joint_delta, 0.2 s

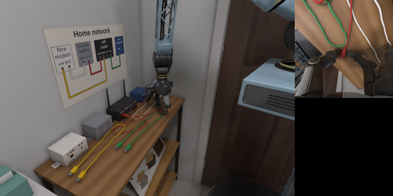R joints -26 49 -20 122 54 20 -19, 579 84 24, -1 1 -100, 93 -36 -2, 18, tips 0 -22 176, 30 122 159, 0 19 178, -30 125 156. Torso joints 552. Camera 54 731 483, 63 -65 -43, -72 -69 -2

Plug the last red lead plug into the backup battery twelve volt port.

R501501500500500501500493t500505500i500503498m500495500r500500500
